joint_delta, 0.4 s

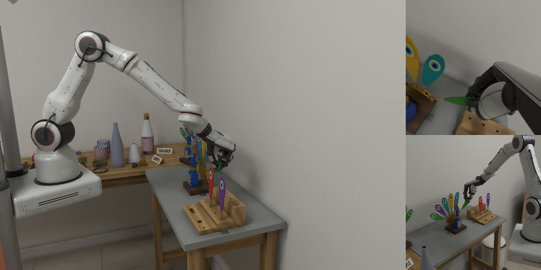R joints 44 24 107 -110 -33 120, 599 -336 182, 13 21 -97, 93 -37 5, 0, tips 21 57 177, 33 77 178, 10 76 178, -15 61 80, -31 59 72. Torso joints 542. Base. Camera -216 -1137 578, 66 72 -23, 74 -67 0

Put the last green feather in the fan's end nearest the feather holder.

R491504505513506483500t505539482i496482492m497478487r500500499l501500500 B500500500
